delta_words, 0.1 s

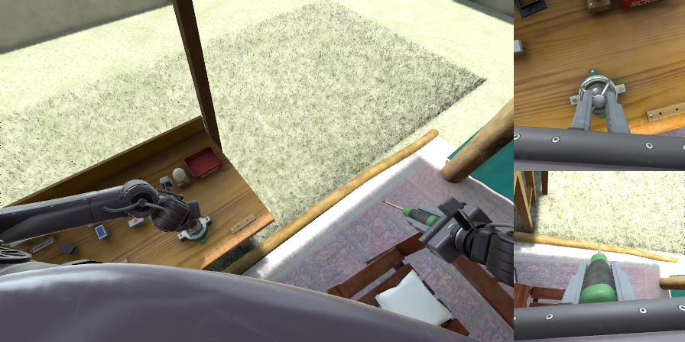R 378 530 211, -6 77 64, 68 -44 59, 29. L -220 698 283, -11 93 36, 96 1 29, 16. Base. Head 11 57. Camera 842, 0 84 54, 100 0 0

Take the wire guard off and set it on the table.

R right 0 close 29 L up 2 close 16 B500500500
